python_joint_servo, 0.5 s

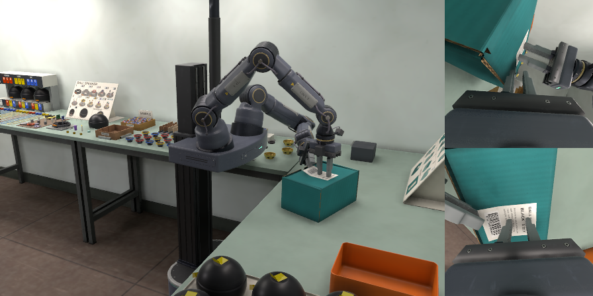R joints -18 51 -9 87 -19 46 -50, 533 -104 921, 5 -1 -100, 97 -25 5, 28. L joints 55 105 65 117 30 -18 -51, 465 -60 928, 47 -86 -20, 28 -7 96, 16. Torso joints 575. Base. Camera 958 -1512 1475, -51 81 -30, 85 53 -1
right.servo_j([-0.316, 0.891, -0.157, 1.518, -0.336, 0.798, -0.866])
right.gripper.move(0.028)
left.servo_j([0.957, 1.836, 1.129, 2.034, 0.527, -0.308, -0.886])
left.gripper.move(0.016)
torso.move(0.575)
base.move(0.000, 0.000, 0.000)

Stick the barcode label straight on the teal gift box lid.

right.servo_j([-0.337, 0.872, -0.170, 1.549, -0.355, 0.765, -0.850])
left.servo_j([1.065, 1.714, 1.104, 2.146, 0.562, -0.266, -0.863])
